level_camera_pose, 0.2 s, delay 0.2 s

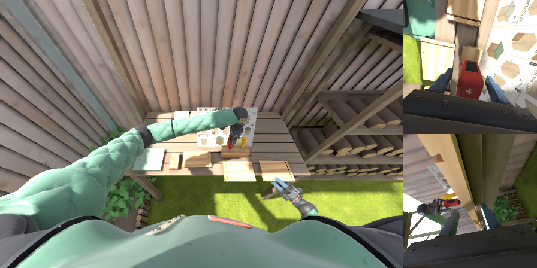R 474 873 291, -62 1 78, 0 100 -1, 50. L 193 695 500, 0 100 0, 2 0 100, 75. Base. Head 0 52. Camera 1644, 0 79 61, 100 0 0
R619718323438501578500600499050 L548674375500600500502500600075 B500500500 E500500

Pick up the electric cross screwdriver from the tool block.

R615718327438501578500600499050 L548680375500600500502500600075
